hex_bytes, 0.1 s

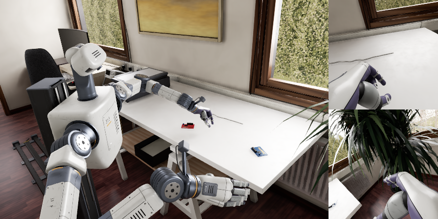R 149 531 588, 41 57 71, 88 -5 -46, 96, tips 15 -12 123, 21 106 124, 4 106 125, -13 107 122, -28 104 102. L 221 713 1288, 38 88 -28, -60 0 -80, 12, tips 15 -28 124, 15 -66 125, 7 -44 74, -10 -40 66, -21 -39 59. Base. Camera 1526, -3 42 91, 100 7 0

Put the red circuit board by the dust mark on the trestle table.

8008008008008008000008008008008008008008008008008008008008008008007027C178A86380B765DF3800800800800800800800800800800800800800800800800800800
